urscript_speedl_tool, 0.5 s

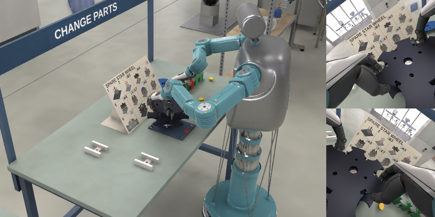R 85 1185 2000, -9 98 -15, -86 0 50, 40, tips 15 18 124, 21 74 125, 4 74 125. L -5 1185 1847, 8 99 15, 87 1 -50, 40, tips 15 -18 124, 21 -73 125, 4 -73 125. Base. Camera 1348, 1 54 84, 100 -1 0

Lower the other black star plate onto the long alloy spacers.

speedl(in_tool([-0.005, 0.004, 0.015, 0.01, -0.01, 0.00]), a=5) # right
rq_move(187) # right
set_thumb([0.000, 0.000, 0.000]) # right
set_index([0.000, 0.000, 0.000]) # right
set_middle([0.000, 0.000, 0.000]) # right
speedl(in_tool([0.001, -0.004, 0.017, -0.02, 0.01, 0.01]), a=5) # left
rq_move(187) # left
set_thumb([0.000, 0.000, 0.000]) # left
set_index([0.000, 0.000, 0.000]) # left
set_middle([0.000, 0.000, 0.000]) # left
set_base([0.000, 0.000, 0.000])
